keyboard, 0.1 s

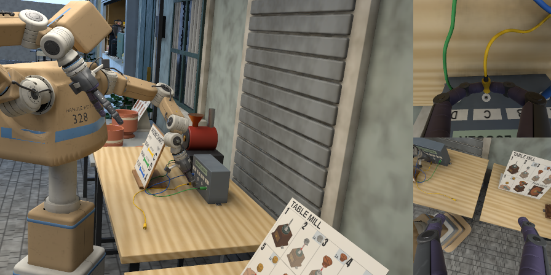R -248 242 1158, 54 81 25, 51 -7 -86, 126, tips 0 -74 146, 0 74 147. L -1 656 1784, 43 89 14, -32 0 95, 7, tips 0 19 130, 0 -4 130. Base. Camera 710, 2 23 97, 100 -9 0

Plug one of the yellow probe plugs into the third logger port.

L> d2 x7
